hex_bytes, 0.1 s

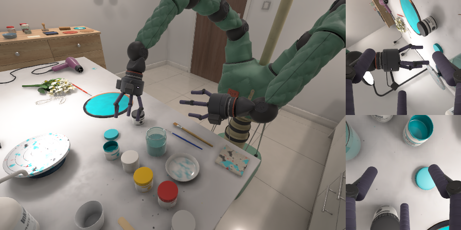R -158 393 519, -15 87 -46, -77 -40 -50, 78. L 72 323 521, -82 26 51, 22 96 -14, 84. Camera 497, 3 59 81, 100 -5 0

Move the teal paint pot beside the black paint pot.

83F8818787577F06D33378008008008008008002BF
